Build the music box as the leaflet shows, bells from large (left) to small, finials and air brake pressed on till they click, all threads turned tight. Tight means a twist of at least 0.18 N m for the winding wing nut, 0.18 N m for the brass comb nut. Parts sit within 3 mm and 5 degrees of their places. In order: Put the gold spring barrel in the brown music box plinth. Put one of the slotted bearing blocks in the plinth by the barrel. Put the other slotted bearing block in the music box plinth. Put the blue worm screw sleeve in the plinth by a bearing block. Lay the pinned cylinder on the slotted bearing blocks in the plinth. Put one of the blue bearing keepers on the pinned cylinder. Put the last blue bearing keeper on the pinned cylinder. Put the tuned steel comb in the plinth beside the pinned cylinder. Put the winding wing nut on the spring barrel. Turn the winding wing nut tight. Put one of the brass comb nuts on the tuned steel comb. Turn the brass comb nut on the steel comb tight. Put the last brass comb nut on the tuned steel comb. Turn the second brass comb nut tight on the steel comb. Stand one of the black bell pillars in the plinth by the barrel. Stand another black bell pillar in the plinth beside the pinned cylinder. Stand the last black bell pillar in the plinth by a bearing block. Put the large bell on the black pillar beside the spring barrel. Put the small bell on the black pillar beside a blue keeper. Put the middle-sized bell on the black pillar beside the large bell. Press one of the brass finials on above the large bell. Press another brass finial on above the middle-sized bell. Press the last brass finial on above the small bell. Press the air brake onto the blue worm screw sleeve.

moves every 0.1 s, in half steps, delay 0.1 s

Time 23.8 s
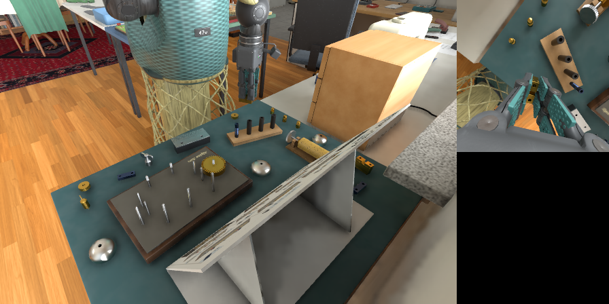C542 R513590418500600501457501410014e447433407

R458486400500516500500e419508461
R458490400497516500500e425510463
R458490400497516500500
R458490400499516502500
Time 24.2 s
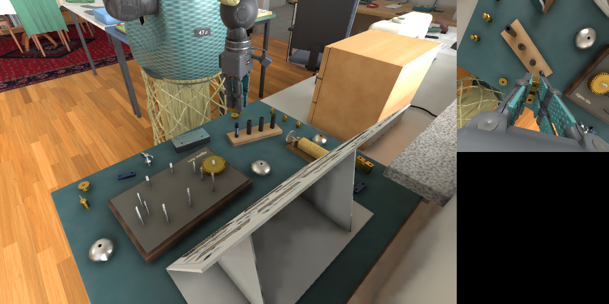C542 R505588399501600500447501415014e429436399

R459490399499516502500
R458490400499516502500e435518476
R459490399498516499500e435520476
R459492399498516499500e443520479
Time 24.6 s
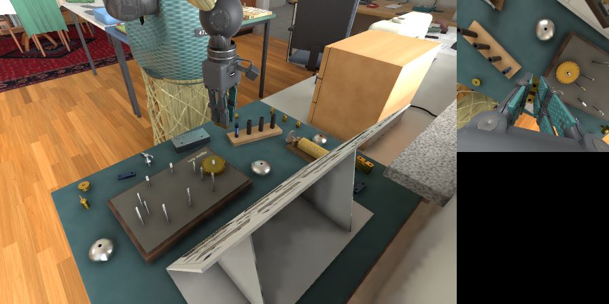C542 R494585374501600500436501423014e413440393

R458492400499516502500e449520481
R457494400499516502500e455522483
R460498407499516502500e463522482
R471512433497512500500
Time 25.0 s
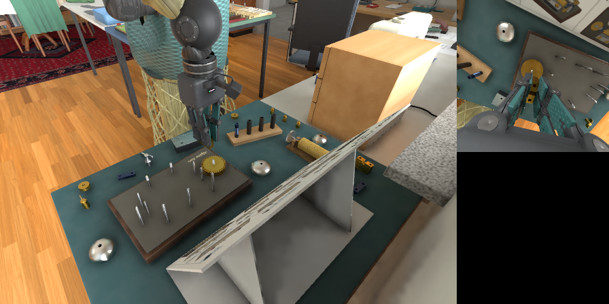C542 R486584356501600501429501430014e402446388

R485522461497506500500
R495520484
R501514496
R500510500
